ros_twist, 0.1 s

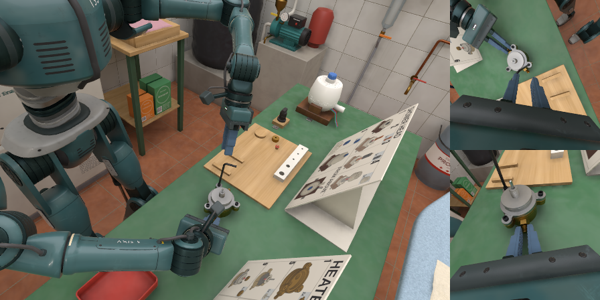R 495 -10 18, -10 79 -60, 99 13 0, 11. L 453 117 164, 8 -32 -94, -60 74 -30, 24. Base. Camera 640 -383 652, -26 68 -68, 88 46 12

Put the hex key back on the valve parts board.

right_twist: {linear: {x: 0.000, y: 0.000, z: 0.000}, angular: {x: 0.00, y: 0.00, z: 0.00}}
right_gripper: {position: 0.000}
left_twist: {linear: {x: -0.007, y: 0.066, z: -0.029}, angular: {x: -0.88, y: 0.28, z: 0.93}}
left_gripper: {position: 0.024}
cmd_vel: {linear: {x: 0.000, y: 0.000}, angular: {z: 0.00}}
